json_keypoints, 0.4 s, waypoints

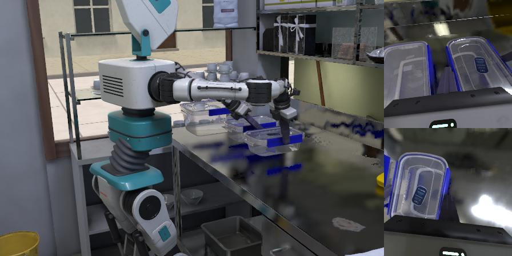R 560 -337 71, 29 9 -95, -21 -96 -16, 0. L 606 -143 74, 63 -34 -70, -37 -92 12, 0. Camera -808 -1502 592, 58 78 -25, 80 -60 -3
{"right": {"points": [524.4, -348.6, 185.5, 561.7, -327.7, 72.9, 557.5, -347.0, 69.7]}, "left": {"points": [530.2, -101.9, 157.6, 602.0, -152.0, 75.0, 609.4, -133.5, 72.6]}}

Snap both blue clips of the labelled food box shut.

{"right": {"points": [524.2, -348.9, 186.4, 561.6, -327.2, 74.0, 557.5, -346.4, 70.7]}, "left": {"points": [532.9, -91.7, 204.8, 604.1, -142.6, 122.0, 611.6, -124.2, 119.5]}}
